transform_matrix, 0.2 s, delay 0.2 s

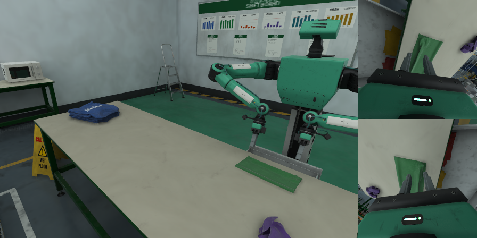R 518 -110 887, 41 3 -91, -90 -18 -41, 33. L 489 121 890, 47 1 -88, 87 17 47, 33. Base. Camera 1565 293 1459, -68 -64 -37, -69 73 0
right matrix: 0.176 -0.896 0.408 0.518 -0.983 -0.179 0.031 -0.110 0.045 -0.407 -0.912 0.887; gripper: 0.033
left matrix: -0.157 0.866 0.475 0.489 0.985 0.171 0.014 0.121 -0.069 0.470 -0.880 0.890; gripper: 0.033
base: 0.000 0.000 0.000

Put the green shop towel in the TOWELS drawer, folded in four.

right matrix: 0.371 -0.889 0.269 0.548 -0.927 -0.371 0.051 -0.116 0.055 -0.268 -0.962 0.892
left matrix: -0.325 0.848 0.419 0.494 0.937 0.349 0.022 0.098 -0.127 0.400 -0.908 0.896
